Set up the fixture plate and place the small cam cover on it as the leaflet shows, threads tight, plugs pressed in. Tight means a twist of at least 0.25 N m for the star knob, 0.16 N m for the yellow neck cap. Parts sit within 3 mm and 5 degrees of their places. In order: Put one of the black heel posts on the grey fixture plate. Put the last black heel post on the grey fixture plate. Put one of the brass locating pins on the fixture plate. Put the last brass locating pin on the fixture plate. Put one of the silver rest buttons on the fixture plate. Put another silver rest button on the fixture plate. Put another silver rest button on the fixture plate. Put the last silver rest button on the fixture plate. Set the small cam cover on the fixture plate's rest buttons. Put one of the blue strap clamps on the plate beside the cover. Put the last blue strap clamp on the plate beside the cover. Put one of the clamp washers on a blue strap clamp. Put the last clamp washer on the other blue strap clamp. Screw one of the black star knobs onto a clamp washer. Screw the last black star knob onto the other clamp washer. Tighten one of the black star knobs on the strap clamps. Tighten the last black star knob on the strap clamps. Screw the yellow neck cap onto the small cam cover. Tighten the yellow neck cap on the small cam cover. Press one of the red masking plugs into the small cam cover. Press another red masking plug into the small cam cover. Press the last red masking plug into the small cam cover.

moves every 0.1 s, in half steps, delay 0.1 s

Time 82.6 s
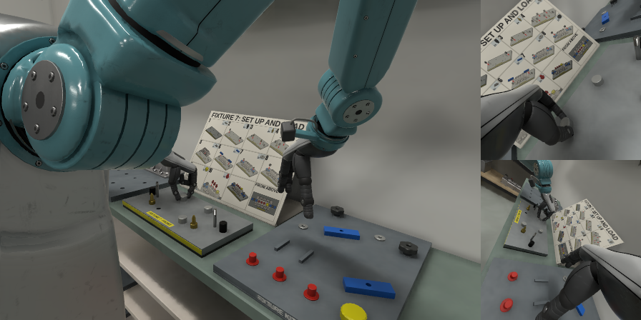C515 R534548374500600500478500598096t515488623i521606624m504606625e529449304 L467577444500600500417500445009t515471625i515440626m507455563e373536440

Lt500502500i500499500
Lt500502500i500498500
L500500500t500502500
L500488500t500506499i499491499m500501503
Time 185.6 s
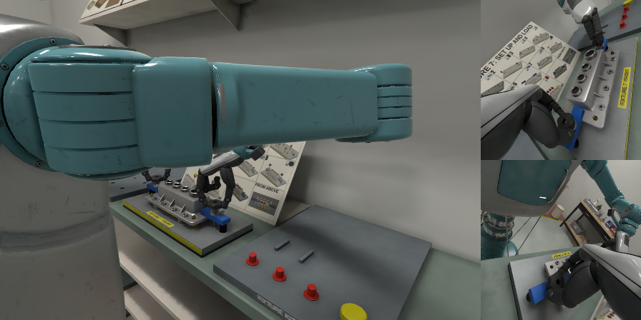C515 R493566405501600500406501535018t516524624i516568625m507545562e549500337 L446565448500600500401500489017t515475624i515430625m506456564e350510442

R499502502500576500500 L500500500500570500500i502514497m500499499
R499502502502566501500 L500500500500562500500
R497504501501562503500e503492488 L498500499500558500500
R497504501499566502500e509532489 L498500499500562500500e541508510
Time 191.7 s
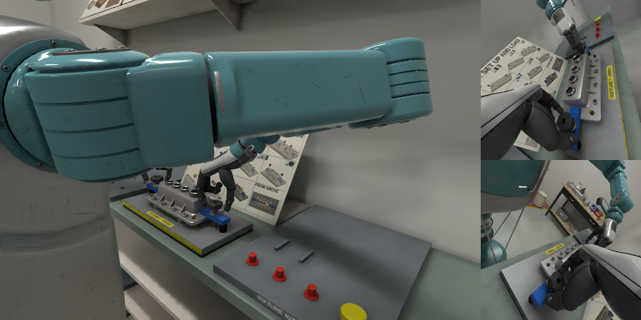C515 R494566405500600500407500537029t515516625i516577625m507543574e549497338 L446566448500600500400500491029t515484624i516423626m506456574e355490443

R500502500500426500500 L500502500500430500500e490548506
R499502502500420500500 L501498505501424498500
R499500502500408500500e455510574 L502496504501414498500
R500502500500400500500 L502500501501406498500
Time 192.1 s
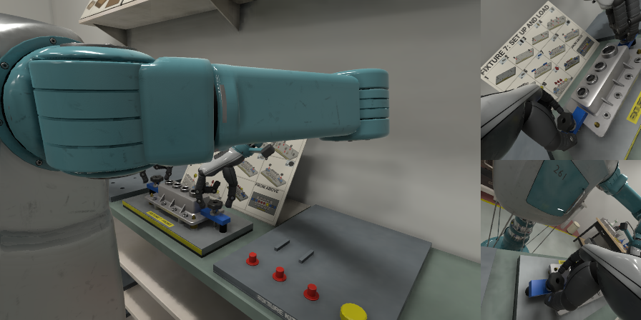C515 R493566405500600500402500480029t515516625i516577625m507543574e544504348 L445566448499600500419499442029t515484624i516423626m506456574e355496444

R500500500501398498500e442502573 L502500501501404498500
R500502500501396498500e438488568 L500500500502404501500
R500500500501396498500 L500502500501404503500e597500508
R500500500499416497500 L501502498499422502500e582494501
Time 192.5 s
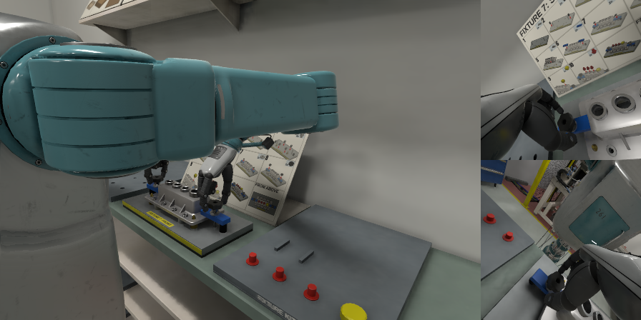C515 R493566405499600500443500418029t515516625i516577625m507543574e533504364 L446565448501600500476500403029t515484624i516423626m506456574e369499446

R502500501500456496500 L501500498501460503500
hold
hold
L499502502500500500500
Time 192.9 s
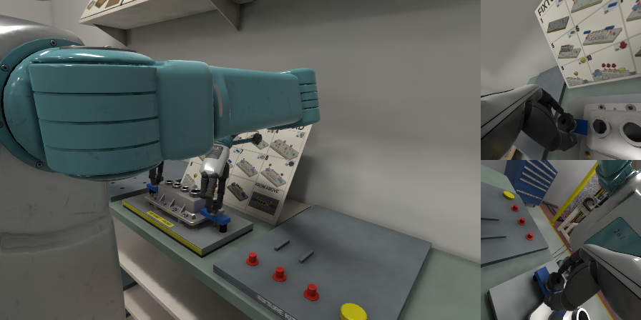C515 R493566405500600500469500405029t515516625i516577625m507543574e527503369 L446565448500600500503500400029t515484624i516423626m506456574e380498447

hold
L500500500
Rt500506500i500495500 Lt500495500i500505500
hold
Lt500495500i500506500
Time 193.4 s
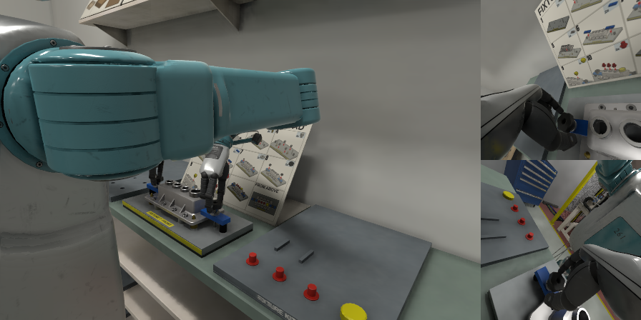C515 R493566405500600500469500405027t515517625i516575625m507543574e527503369 L446566448500600500503500400027t515483624i516424626m506456574e380498447

Rt500505500i500496500 Lt500496500i500506500
Ri500496500 Lt500496500i500506500
Rt500505500i499500500 Lt500496500i500501499
Rt500501500i500498500 Lt500497499i500506498
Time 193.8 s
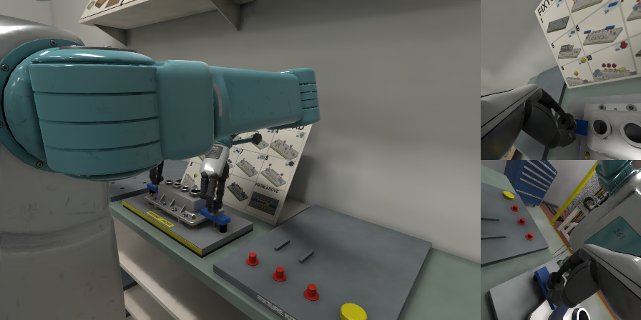C515 R493566405500600500469500405019t515524625i515572626m507543574e527503369 L446566448500600500503500400020t515477625i516429626m506456574e380498447

Rt500506499i500493499m500500499 Lt501492498i501511497m500500497
Rt500510497i501488497m500500497 Lt501488497i502515496
Rt501513497i502486497 Lm500500497
R500500500500520500500i502487497m500500497 L500500500500518500500i501514497m500500497
R500500500500560500500t501513497i502486497m500500497e529500473 L500500500500554500500m500500497
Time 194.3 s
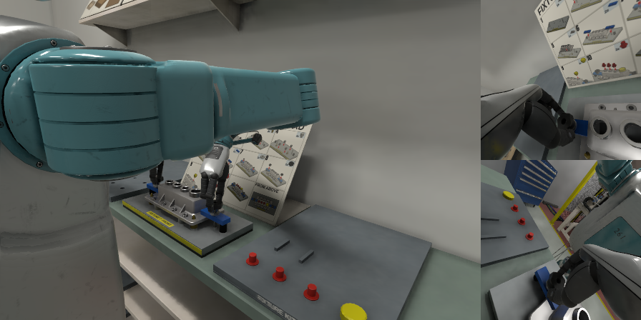C515 R493566405500600500468500405017t515525624i516570625m507543571e527503369 L446566448500600500501500400018t515477624i516431625m506456570e380498447

R500500500500590500500m500500497 L500500500500582500500m500500497
R500500500500600500500m500500497e557500441 L498500499500594500500
R500500500501604503500 L499500497498596499500m500500497
R500500500501604503500t502514497m500500497e557492425 L499500497498596499500e425490487
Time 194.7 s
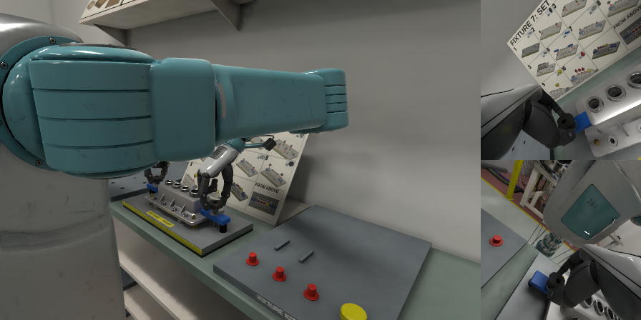C515 R493566406501600500417501445017t515525624i516569625m507543567e535503361 L446566448500600501444500417018t517476624i515431625m506456567e366497446

R500500500499598502500 L498500499498590499500t498489498m500500497
R498500499500586500500 L498500499498580499500e469482489
R498500499500576500500i501487497m500501498 L498502499498572499500e488472493
R498500499501570503500 L498502499500566500500m500499499
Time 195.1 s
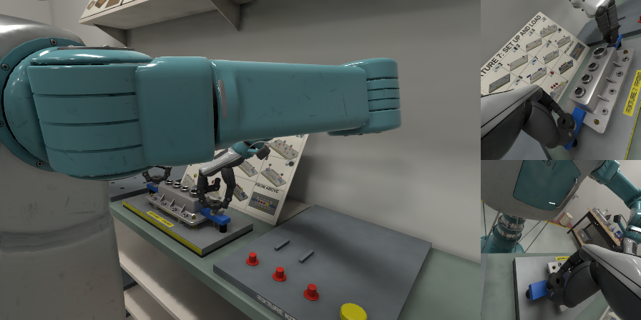C515 R493566406501600500401501511017t515524625i516569625m507543565e546501346 L446566448500600500406500466018t516476624i515431625m506456564e354494443

R498500499501568503500e514468460 L497500501500562500500e503506502
R500502500500568500500 L499500502499560502500e497538505
R497502501500562500500 L500500500498558499500e505554507
R497500501500556500500e488436497 L498500499498552499500e508550507
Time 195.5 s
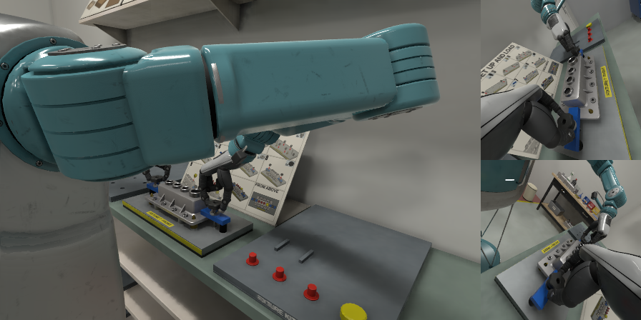C515 R493566406500600500421500562018t514524625i516569625m507544563e549491336 L446566448500600500401500517018t515476624i515431625m506455563e354498444

R498502499500552500500 L498500499498548499500
R498502499500548500500e490466501 L497500501500546500500
R497502498497550501500e514528487 L499500502500550500500
R498502499497564501500t505515497i501488497m500501499e522568485 L500502500502558501500e521510503
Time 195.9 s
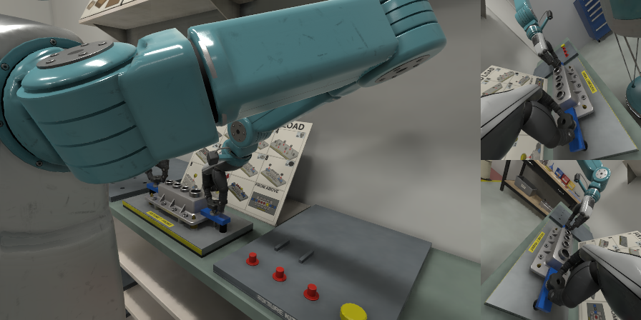C515 R493566405500600500449500586017t512524624i515569625m507544563e548486335 L446566448501600500414501550018t515476624i515431625m506455563e359504445

R499502502500574500500e515572497 L500502500502566501500
R499502502501586498500 L499502502499576502500
R499502502501596498500 L499500502499588502500
R499502502501602498500e468522576 L499502502502594501500
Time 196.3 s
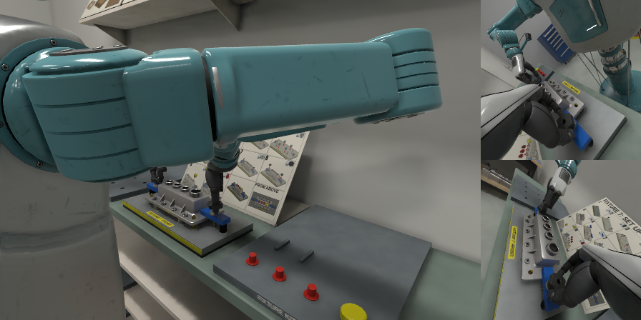C515 R493566405500600499508501600018t514524624i515569625m507545562e548497339 L446566448500600499454501589018t515476624i515431625m506455563e373508447

R499502502501604498500 L500502500502594501500
R499502502499604497500e443508594 L500502500500594500500e591490490
R499502502498604499500e436506590 L500502500502596501500
R499502502498604499500e432502581 L499502502502596501500
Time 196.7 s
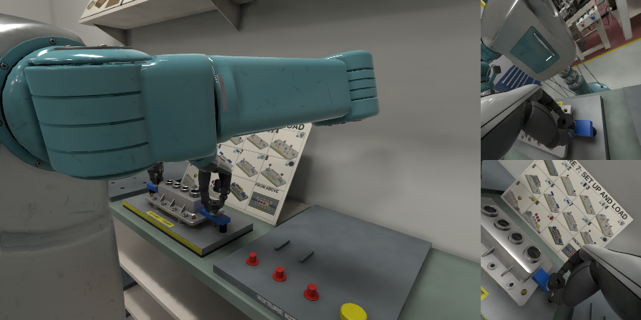C515 R493566405499600500575501566018t514524625i515569625m507545562e538499357 L446566448501600499522501597018t515476624i515431625m506455563e392507445

R499502502499604497500e428478574 L499502502502596501500
R499502502499606497500e421452565 L500502500502594501500
R499502502498606499500e434472550 L500502500502594501500e541472485
R499500502498578499500 L502502501502572501500
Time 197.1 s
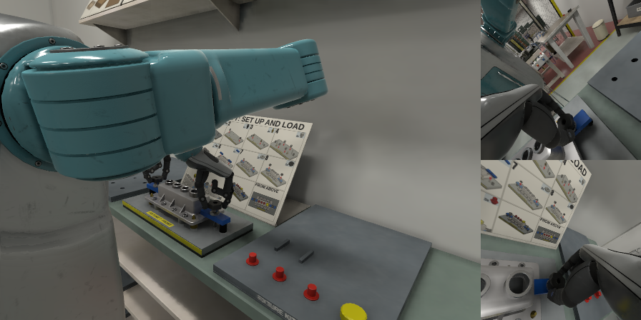C515 R493566405499600501600501495018t514525625i515569625m507545562e524493370 L446566448500600499580501560018t515477624i515432625m506455563e403504442

R499500502498536499500 L502502501502534501500
hold
hold
R499502502498502499500t503510498i501491498 L500500500500502500500t499492498i502509498
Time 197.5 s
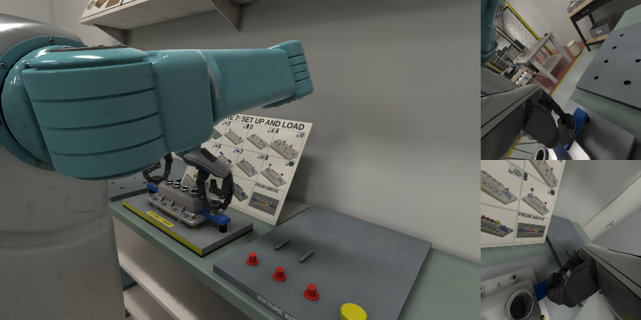C515 R493566405500600501598500479018t515525625i515569625m507545562e523494371 L446566448500600500588501547018t515477624i515432625m506455563e404502441

R499502502498504499500t501503500i500497500 L500500500500504500500t500498500i501503500
Rt500499500i500501500 Lt500501500i500499500
Rt500498500i500501500 Lt500501500i499499500
Rt500498500i500501500 Lt500502500i500498500
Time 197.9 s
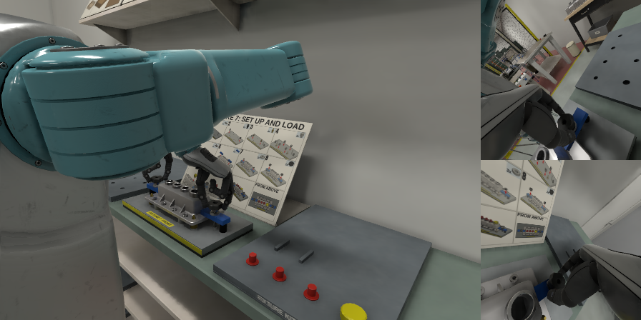C515 R493566405500600501597500477020t514523625i514571626m507545562e522494372 L446566448499600500589501546021t515478624i515430626m506455563e404502441

R500500500499494502500t500498500i500502500 L499502502500494500500t500502500i500498500
R500500500500458500500t501494500i501506500m500499502 L500502500500460500500t500506500i500493500m500501502
R500500500500418500500t501494500i501507500m500498507 L500500500500424500500t500504500m500501506e479508509
R500500500500400500500i501503500m500498507e537472464 L499500502500408500500m500502507
